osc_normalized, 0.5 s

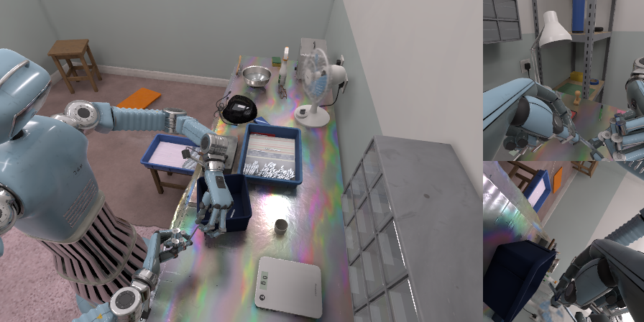R 475 -51 196, 82 51 -25, -55 82 -13, 0, tips 19 76 126, 19 94 127, 6 65 80, -10 65 57, -22 63 51. L 523 -16 246, -46 -41 -79, -65 76 -1, 14, tips 25 -76 127, 25 -95 126, 7 -119 127, -9 -63 65, -21 -61 57. Camera 685 -384 953, -10 67 -74, 99 17 3

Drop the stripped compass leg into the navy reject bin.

[0.000, 0.000, 0.000, 0.000, 0.000, 0.000, 1.00, 0.000, 0.000, 0.000, 0.000, 0.000, 0.000, 0.000, 0.000, 0.000, 0.000, 0.000, 0.000, 0.000, 0.000, 0.000, 0.000, 0.000, 0.000, 0.000, 0.000, 0.000, 0.85, -0.004, -0.017, -0.006, -0.003, 0.007, -0.006, 0.000, 0.000, 0.000, 0.000, 0.000, 0.000, 0.000, 0.000, 0.000]
